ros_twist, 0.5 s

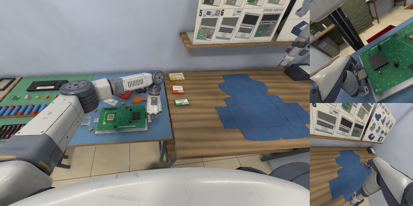R 410 -450 366, 0 0 -100, 62 -79 0, 96, tips 15 -12 123, 21 106 124, 4 106 125, -13 107 122, -28 104 102. L 442 -2 5, 0 15 -99, 100 -2 -1, 19, tips 17 -22 107, 17 -69 108, 6 -44 69, -10 -41 62, -21 -40 56. Base. Head -5 54. Camera 123 -7 565, 59 -5 -81, -9 -100 0

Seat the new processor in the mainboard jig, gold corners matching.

right_twist: {linear: {x: 0.000, y: 0.000, z: 0.000}, angular: {x: 0.00, y: 0.00, z: 0.00}}
right_gripper: {position: 0.096}
right_thumb: {thumb_x: 0.000, thumb_y: 0.000, thumb_z: 0.000}
right_index: {index_x: 0.000, index_y: 0.000, index_z: 0.000}
right_middle: {middle_x: 0.000, middle_y: 0.000, middle_z: 0.000}
right_ring: {ring_x: 0.000, ring_y: 0.000, ring_z: 0.000}
right_little: {little_x: 0.000, little_y: 0.000, little_z: 0.000}
left_twist: {linear: {x: 0.000, y: -0.001, z: 0.043}, angular: {x: 0.00, y: 0.00, z: 0.00}}
left_gripper: {position: 0.017}
left_thumb: {thumb_x: 0.000, thumb_y: 0.000, thumb_z: 0.000}
left_index: {index_x: 0.000, index_y: 0.000, index_z: 0.000}
left_middle: {middle_x: 0.000, middle_y: 0.000, middle_z: 0.000}
left_ring: {ring_x: 0.000, ring_y: 0.000, ring_z: 0.000}
left_little: {little_x: 0.000, little_y: 0.000, little_z: 0.000}
cmd_vel: {linear: {x: 0.000, y: 0.000}, angular: {z: 0.000}}
head: {pan: 0.00, tilt: 0.00}
